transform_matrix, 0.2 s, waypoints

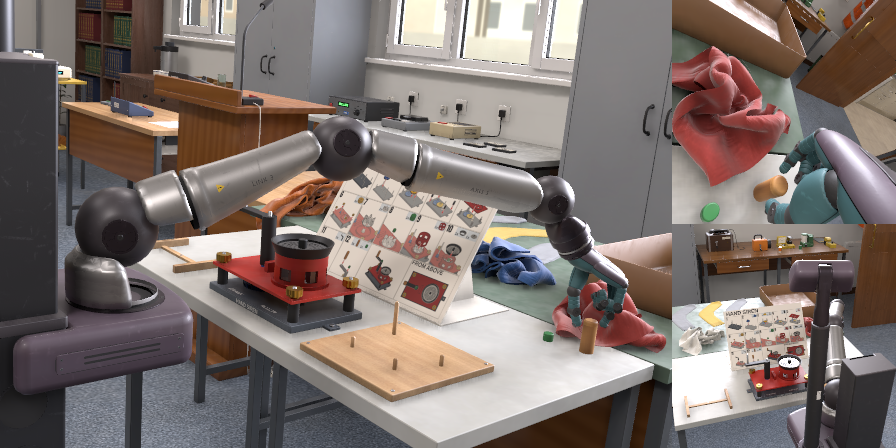R 773 -327 47, 0 0 -100, 87 -49 0, 20, tips 16 22 124, 15 71 125, 6 43 74, -10 41 66, -21 39 59. Base. Camera -405 -1067 489, 61 75 -23, 78 -61 8
matrix: 0.491 0.871 -0.004 0.773 0.871 -0.491 0.002 -0.327 0.000 -0.004 -1.000 0.047; gripper: 0.020; thumb: 0.016 0.022 0.124; index: 0.015 0.071 0.125; middle: 0.006 0.043 0.074; ring: -0.010 0.041 0.066; little: -0.021 0.039 0.059
base: 0.000 0.000 0.000

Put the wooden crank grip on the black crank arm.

matrix: 0.491 0.871 -0.004 0.772 0.871 -0.491 0.003 -0.327 0.000 -0.004 -1.000 0.040; gripper: 0.015; thumb: 0.015 0.025 0.124; index: 0.015 0.066 0.125; middle: 0.006 0.044 0.074
